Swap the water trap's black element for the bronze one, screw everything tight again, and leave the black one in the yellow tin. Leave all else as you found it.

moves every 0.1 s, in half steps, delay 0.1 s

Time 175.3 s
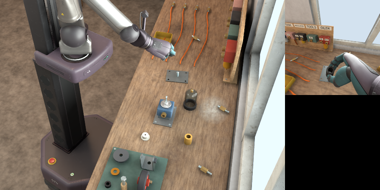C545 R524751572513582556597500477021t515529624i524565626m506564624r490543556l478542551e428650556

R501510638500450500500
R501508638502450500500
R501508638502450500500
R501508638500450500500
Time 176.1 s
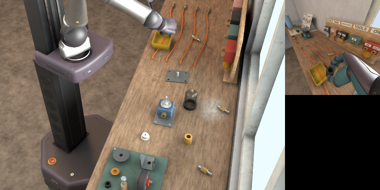C545 R524755617481582554594501533021t515529624i524565626m506564624r490543556l478542551e450656546

R499552614500460500500
R498570585500470498500
R496574550
R495558522
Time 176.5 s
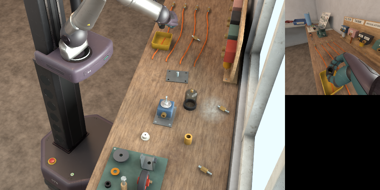C545 R524762637467582547583501555021t515529624i524565626m506564624r490543556l478542551e471665549

R497532505
R496512499500500500500
hold
R498498499
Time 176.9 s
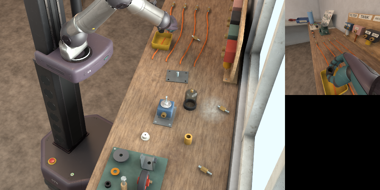C545 R524770640467582547582500558021t515529624i524565626m506564624r490543556l478542551e478671547

hold
R495504497
R488520493
R483536488
R485546487
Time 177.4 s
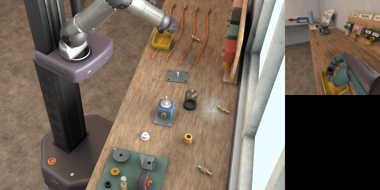C545 R524771640466582546582501558021t515529624i524565626m506564624r490543556l478542551e479672546

R487548491
R493546496
R496544499
R498542499
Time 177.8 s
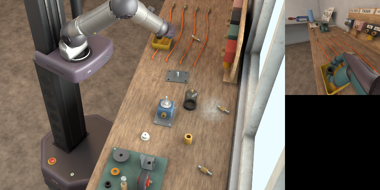C545 R522780638466582547582501558021t515529624i524565626m506564624r490543556l478542551e484679541

R498534499
R498520499
hold
hold
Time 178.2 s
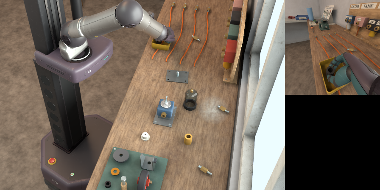C545 R522786638466582547582501558021t515529624i524565626m506564624r490543556l478542551e488685538

Rt501517495i498488496m500494498
R498498500t501507498i499495498m500498499
Rt500499500i500501500m500501500
R498492500t500497500i500503500m500503500
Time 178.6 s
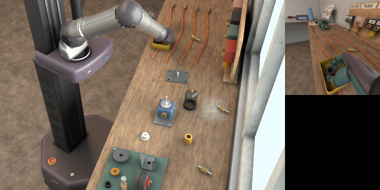C545 R522786638466582547582501558021t515528624i524565626m506564624r490543556l478542551e488685538

R498466499t500496500i500504500m500505500
R496434499
R496400499i500503500m500502500r500499502l500499501e428404542
R495378497500502500500m500501501r500498504l500498503e408392551
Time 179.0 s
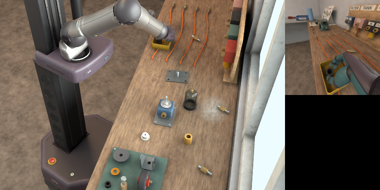C545 R522781638466582547582501558030t515524624i524569626m506568624r490543556l478542551e485681540

R499372478502508500500i499500500r500497505l501498506e388396540
R499380453504516499500r500498506l500499504e377412520
R502410415506526499500r500500504l500500502
R503442386508536498500r500500504l500500502
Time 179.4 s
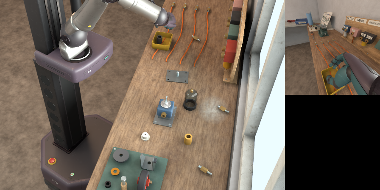C545 R522761635469582548584500554031t515524624i524570626m506570625r490540561l478540556e467663547

R505472367510542498500r500500502
R505490359510546498500r500500502
R504498357510546498500r500500502l501500501
R504500357509546496500l501500501
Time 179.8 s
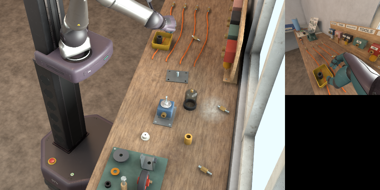C545 R524753615483580558594496533031t515524624i523570626m506570625r490540565l478540558e449658539

R505500359509546496500
R505500359509546496500l500499501
R505500359508546498500e423516461
R505500359508546498500e426518467
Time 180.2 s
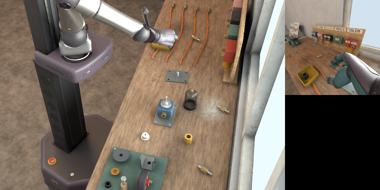C545 R526753588504576565600493503031t515524624i523570626m506570625r490540566l479539559e431662526

R505500361508546498500e430522468
R505500361509546496500e431528463
R504500363509546496500e435534460
R505502361509548496500e437538460
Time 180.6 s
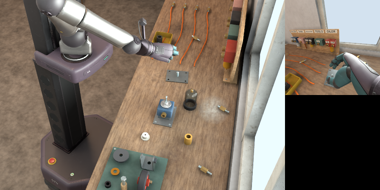C545 R527753567520573566597492479031t515524624i523570626m506570625r490540566l478539559e422665522

R506500363508548498500e438546457
R506500363508548498500e437556454
R506500365508546498500
R506500363509546496500
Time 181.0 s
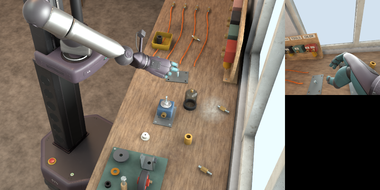C545 R529753543540569561587492452031t515524624i523570626m506570625r490540566l478539559e411672516

R506500365509546496500
R506500363509548496500
R506500365508548498500
R506500365508548498500e465602457
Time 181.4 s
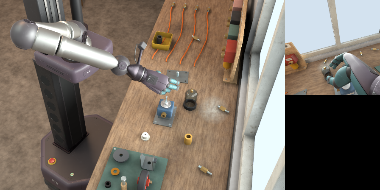C545 R531754519556565552571494430031t515524624i523570626m506570625r490540566l478539559e400689505

R509500366507546496500
R507504367507546496500
R508520371507546496500
R508540381507544496500e508596467
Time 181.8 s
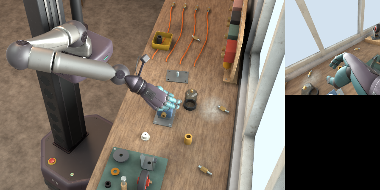C545 R532754495570561537549497413031t515524624i523570626m506570625r490540566l478539559e395705498

R506572408505534497500e510620467
R505594435504524499500e512624472
R502594467502514500500
R501576487
